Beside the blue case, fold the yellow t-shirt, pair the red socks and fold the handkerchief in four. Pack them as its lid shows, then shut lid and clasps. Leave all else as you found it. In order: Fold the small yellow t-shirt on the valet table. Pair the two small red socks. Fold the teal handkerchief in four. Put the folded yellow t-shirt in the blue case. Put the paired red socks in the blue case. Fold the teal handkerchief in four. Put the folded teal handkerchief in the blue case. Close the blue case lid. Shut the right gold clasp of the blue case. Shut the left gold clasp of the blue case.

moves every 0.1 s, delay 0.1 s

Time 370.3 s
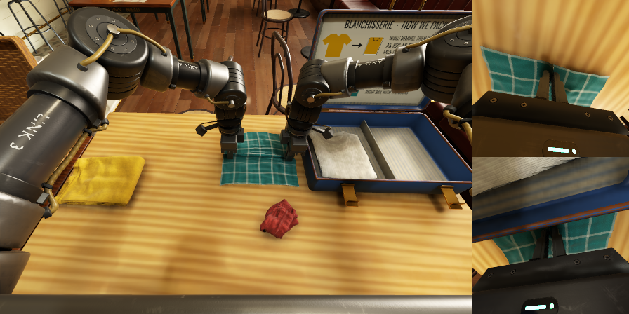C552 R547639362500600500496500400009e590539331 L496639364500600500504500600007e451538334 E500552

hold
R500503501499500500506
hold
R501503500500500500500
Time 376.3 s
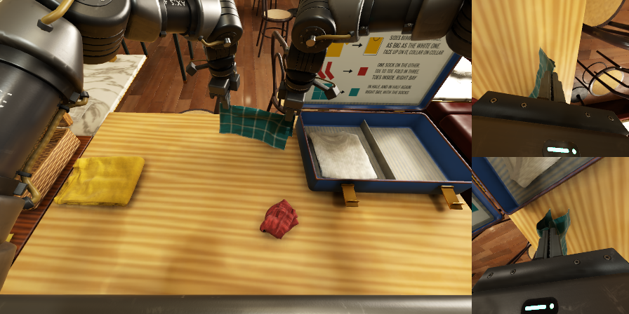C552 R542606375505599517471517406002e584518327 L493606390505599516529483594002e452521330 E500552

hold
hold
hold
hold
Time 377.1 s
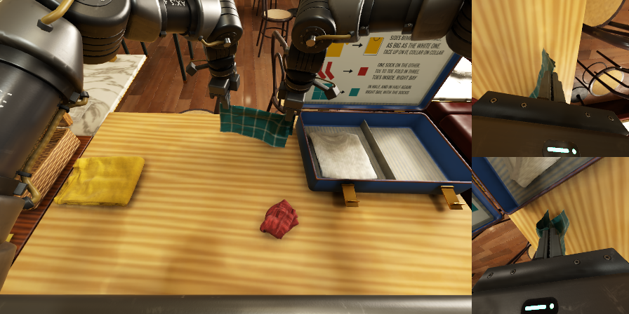C552 R542606375505599516471517406002e584518327 L493606390505599516529483594002e452521330 E500552

hold
hold
hold
hold
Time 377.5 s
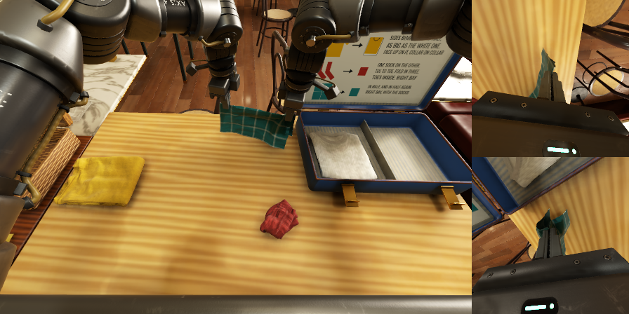C552 R542606375505599516471517406002e584518327 L493606390505599516529483594002e452521330 E500552

hold
hold
hold
hold
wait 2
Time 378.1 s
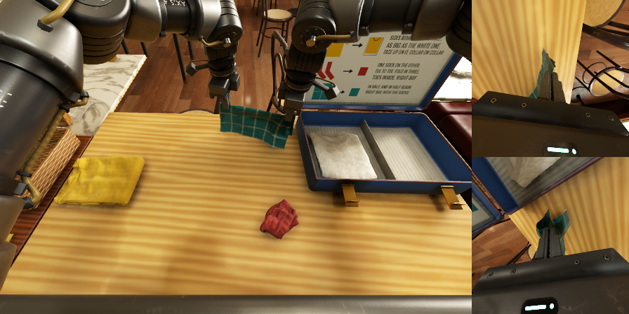C552 R542606375505599516471517406002e584518327 L493606390505599516529483594002e452521330 E500552

hold
R501500501 L500500501
R502499507 L502499507
R504499514 L504499514501500500500
R505499514 L505499515
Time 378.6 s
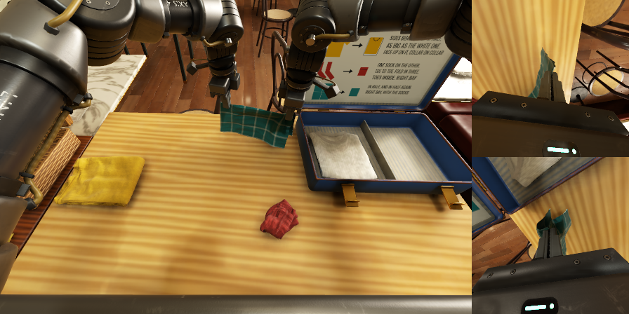C552 R542605377505599516471517406002e584519328 L494605392505599516529483594002e453522330 E500552

R503500510 L503500510e511512501
R501502503501500499500 L501503503502500500500
R499505498502500499500 L499506499
R498509495504500499500 L498509495503500499500
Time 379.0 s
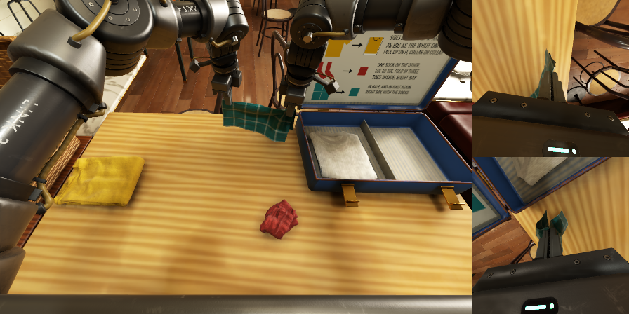C552 R543606380505598517471518406002e582519328 L495606395505598518529481594002e457526330 E500552

R498512493505500498500 L498512493504500499500
R497512489505500498500 L497512489506500498500
R495511483506500498500 L495512483506500498500
R493511477507500498500e503499499 L492511477507500498500
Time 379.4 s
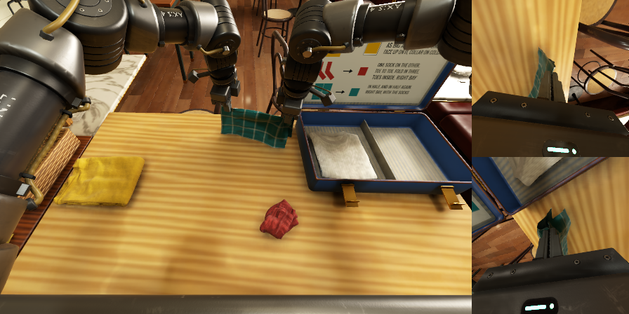C552 R542611376508597524471525407002e583521328 L494611391507597524529475592002e449526331 E500552

R492512474507500498500e498499500 L492511474507501498500
R492514473507500498500 L492514473507501497500
R492517473507500498500 L492516473507500497500
R492519473508500497500 L492519473508500497500
